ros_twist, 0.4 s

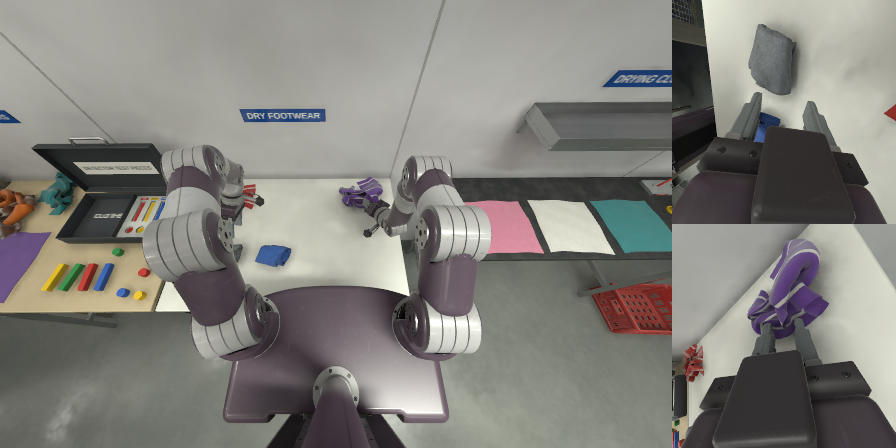R 547 -139 918, 78 25 -57, -12 -84 -53, 30. L 405 374 969, -36 23 -90, 92 -4 -38, 60. Base. Head 0 60. Camera 10 1 1688, 50 0 -87, 0 -100 0

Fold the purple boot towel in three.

right_twist: {linear: {x: 0.063, y: 0.024, z: -0.046}, angular: {x: 0.00, y: 0.00, z: 0.00}}
right_gripper: {position: 0.027}
left_twist: {linear: {x: 0.000, y: 0.000, z: 0.000}, angular: {x: 0.00, y: 0.00, z: 0.00}}
left_gripper: {position: 0.060}
cmd_vel: {linear: {x: 0.000, y: 0.000}, angular: {z: 0.000}}
head: {pan: 0.00, tilt: 0.00}
